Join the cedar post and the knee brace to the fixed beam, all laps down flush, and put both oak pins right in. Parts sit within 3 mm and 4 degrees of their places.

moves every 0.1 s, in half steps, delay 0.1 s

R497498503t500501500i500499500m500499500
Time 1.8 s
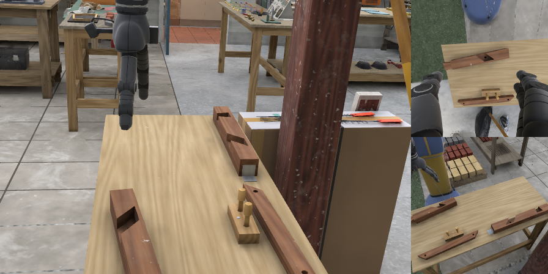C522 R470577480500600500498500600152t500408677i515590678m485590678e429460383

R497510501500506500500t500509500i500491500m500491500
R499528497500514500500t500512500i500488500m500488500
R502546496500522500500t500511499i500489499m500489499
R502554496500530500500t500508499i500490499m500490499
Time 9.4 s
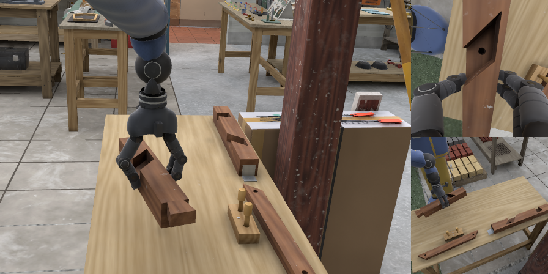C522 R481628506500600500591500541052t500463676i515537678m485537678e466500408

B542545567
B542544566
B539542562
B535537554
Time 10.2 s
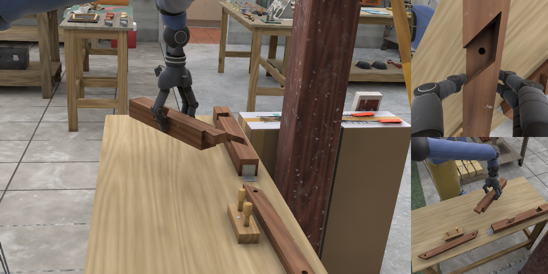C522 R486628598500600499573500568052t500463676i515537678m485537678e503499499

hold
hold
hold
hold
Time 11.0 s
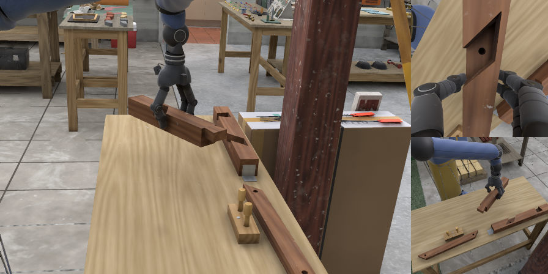C522 R485628601500600500573500569052t500463676i515537678m485537678e503500503

R496496546502492501500
R495496574504482502500
R495494587504474500500e486504568
R496492592507466499500e483500571
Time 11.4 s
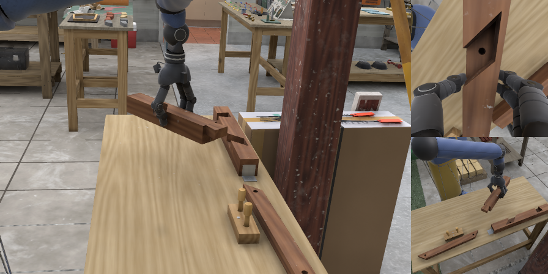C522 R485628609499600501568500573052t500463676i515537678m485537678e502501509

R495492589507464499500e481498564
R495494583509462499500e483506560
R495494578509462499500e483506554
R496492576509462499500e482504551
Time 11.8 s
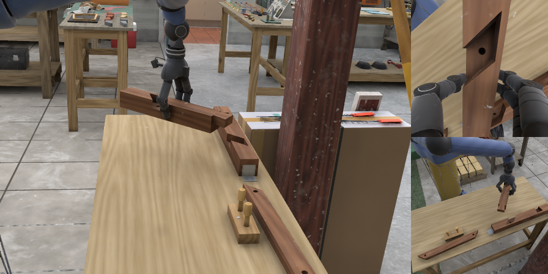C522 R484628628498600505547497588052t500463676i515537678m485537678e498501524

R495492578509462499500e482506553
R496492581510462498500e479504554
R496494581510462498500e478508556
R494496585510462498500e474508561
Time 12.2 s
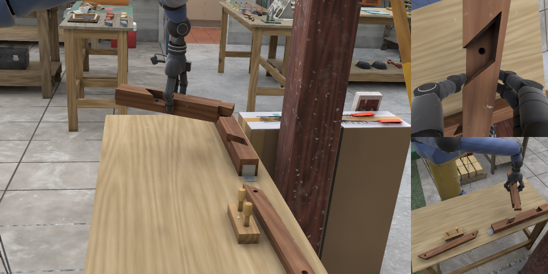C522 R483628645496600509520492598052t500463676i515537678m485537678e493501535

R495498589510464498500e469510567
R493512593509466495500e466522575
R495530589508472497500e468538575
R496550561505484498500e477546558
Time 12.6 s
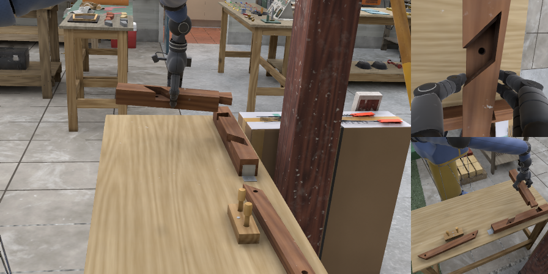C522 R482629664494599513493486599052t500463676i515537678m485537678e487502550

R496560529e492552534
R497550507e499544517
R499532497e504532506
R500512496e504520502
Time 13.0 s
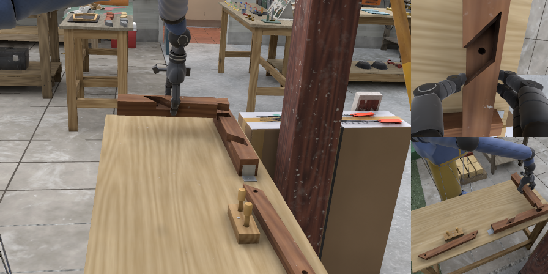C522 R482641673494599515485485598052t500463676i515537678m485537678e483511558

Re502510501
hold
hold
hold
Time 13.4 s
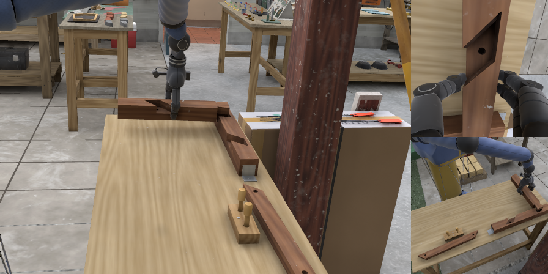C522 R482643672494599515486484598052t500463676i515537678m485537678e484513558

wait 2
R504502502
R509508504501500498500
R507512503
R504510502
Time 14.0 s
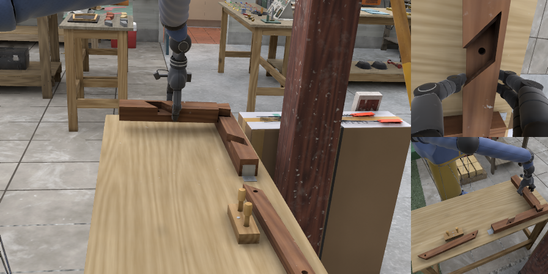C522 R483645672495599515486484598052t500463676i515537678m485537678e484514559

R498506499
hold
R497496497
R500496496498500499500
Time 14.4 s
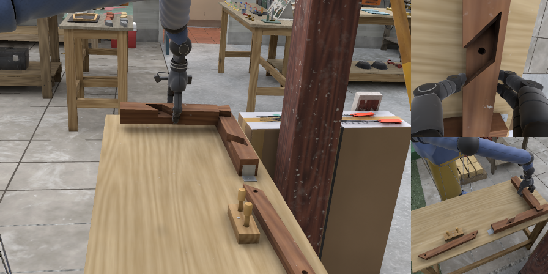C522 R484647673495599516486484598052t500463676i515537678m485537678e484516559

R499498497492500499500
R497500501483500499500
R496500505477500497500
R496500505480500496500
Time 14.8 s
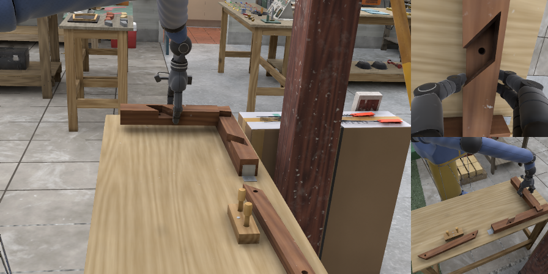C522 R484648672496600508485492599052t500463676i515537678m485537678e481516563

R497502503488500497500e470528544
R500506500494500499500
R498512499498500499500
R498514499
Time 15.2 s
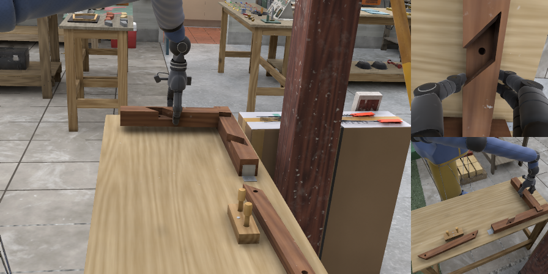C522 R484650673497600500485500599052t500463676i515537678m485537678e474519572

R498516499502500496500
R498514499
R496510498
R498506499
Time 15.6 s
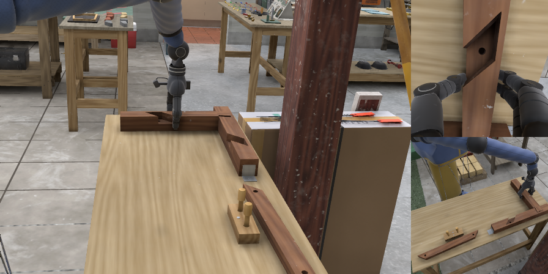C522 R484655673499600500485499599052t500463676i515537678m485537678e474522572

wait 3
R498502499t500516496i500486497m500487497
Rt500501500i500499500m500499500
Rt500499500i500501500m500501500
R498498499t500498500i500503500m500503500
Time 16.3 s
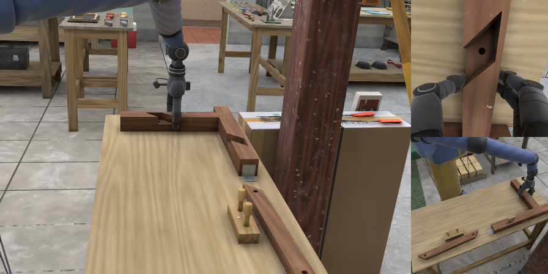C522 R484655673499600500485500599054t500462676i515538678m485538678e474522573

R498492499t500497500i500504500m500504500
R498480499t500492500i500508500m500508500
R498462499t500491500i500506500
R497444497t500494500
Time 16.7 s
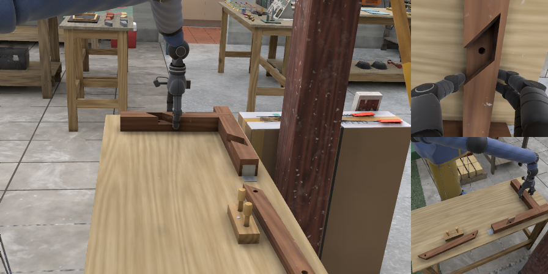C522 R484653673499600500485499599065t500456676i515544678m485543678e474521572

R498422495498500499500
R503410488498502499500
R514422458500508500500e521450461
R527444427500514500500e540454432
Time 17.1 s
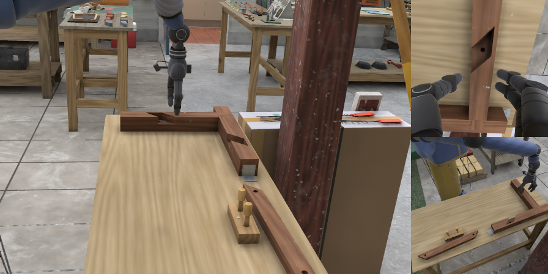C522 R484639671500600500486500599072t500452676i515546678m485546678e475512569

R536470405499518502500
R539490395499520502500
R541498394497524501500
R540498395497526501500e547498409
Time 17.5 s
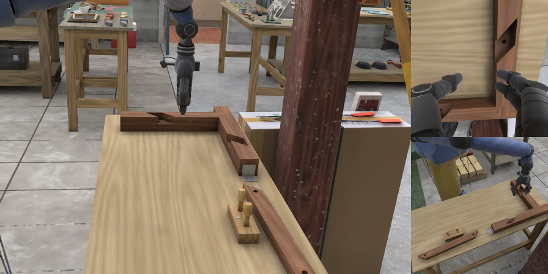C522 R493632651500600501500499600072t500452676i515546678m485547678e487505551

R538498397497526501500e541494409
R538496397498528499500e540502406
R538498397498530499500e536504405
R540498395499530502500e533504403
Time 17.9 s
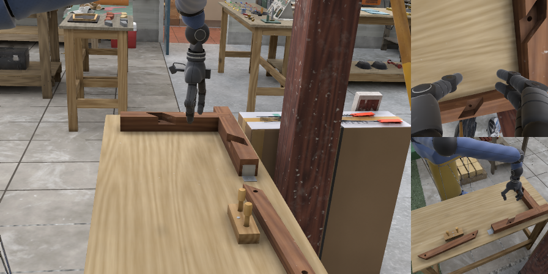C522 R501631631500600501517499598072t500452676i515546678m485547678e497503530

R538498397499532502500e529508408
R538498397497534501500e524510408
R538498397498534499500e520508408
R538498397498534499500e517508405
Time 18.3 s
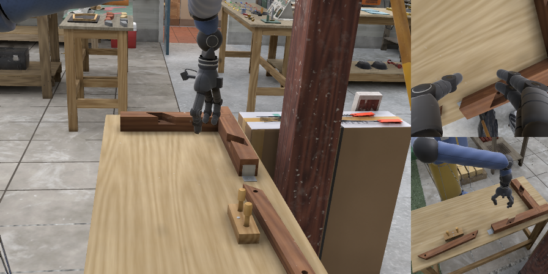C522 R511631606500600500543500590072t500452676i515546678m485547678e503504508

R538498397498534499500e513510408
R540498397497534501500e510510406
R540498397499534502500e505510407
R537496398500532500500e502510405
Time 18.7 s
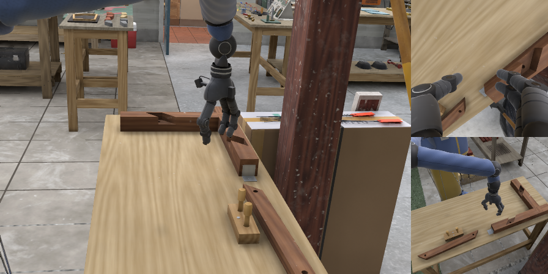C522 R520632584500600500564500576072t500452676i515546678m485547678e507505487

R538496397498532499500e498508408
R538496397498532499500
R539498399498532499500
R538498397498532499500e490512417
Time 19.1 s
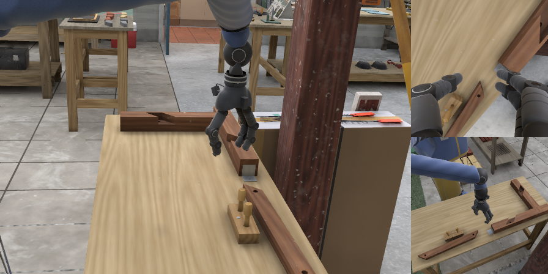C522 R529632562500600500581500559072t500452676i515546678m485547678e506506466

R538496397498530499500e486510416
R538496397498528499500e483510417
R538498397498526499500e482512420
R540496397498524499500e480512424
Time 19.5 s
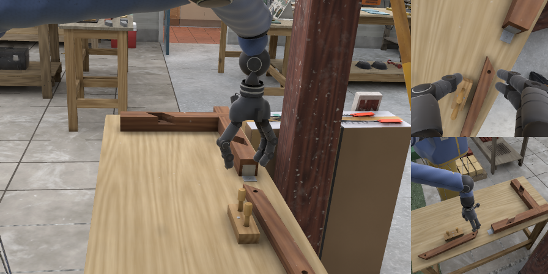C522 R538632540500600500592500540072t500452676i515546678m485547678e504508447

R540496397498522499500e478512425
R538498397498520499500e476512429
R538500397498518499500e476514433
R537502398498514499500e477514438
